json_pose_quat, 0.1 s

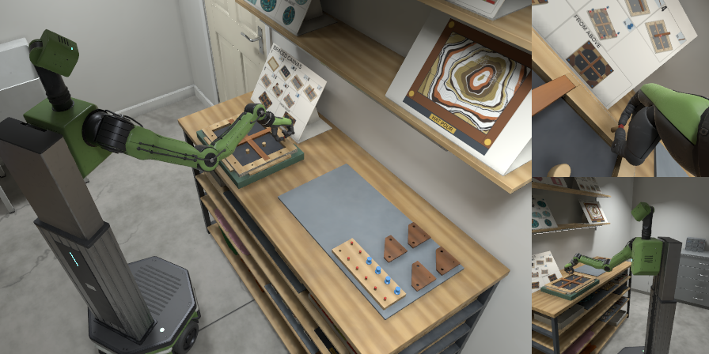R 640 -489 68, -5 -27 -96, 89 -44 8, 0, tips 18 35 106, 19 54 107, 6 44 73, -10 41 65. Base. Camera -692 -1151 1294, 62 36 -70, 45 -89 -6
{"arm": {"position": [0.640, -0.489, 0.068], "rotation": [0.102, 0.844, 0.519, -0.091], "gripper": 0.000, "thumb": [0.018, 0.035, 0.106], "index": [0.019, 0.054, 0.107], "middle": [0.006, 0.044, 0.073], "ring": [-0.010, 0.041, 0.065]}, "base": [0.000, 0.000, 0.000]}

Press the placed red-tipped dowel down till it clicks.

{"arm": {"thumb": [0.018, 0.041, 0.102], "index": [0.020, 0.048, 0.104], "middle": [0.006, 0.044, 0.071], "ring": [-0.010, 0.040, 0.063]}}
